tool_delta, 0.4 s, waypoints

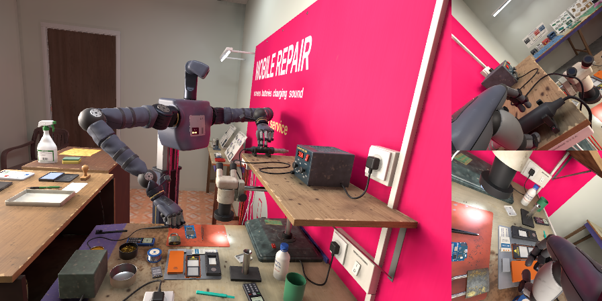R -161 526 904, 7 100 -1, 91 -6 -41, 0, tips 17 36 106, 18 58 108, 6 43 74, -10 41 66, -21 39 60. L 195 231 1205, 3 94 -34, -9 34 94, 46, tips 15 -16 125, 23 -77 125, 6 -78 125, -10 -41 66, -21 -39 59. Base. Camera 630, 2 21 98, 100 -9 0

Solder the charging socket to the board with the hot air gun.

R486480494488501478500t500500500i500500500m500500500r500500500l500500500 L500500505500500500490t500495500i500505500m500505500r500500499l500500500 B500500500
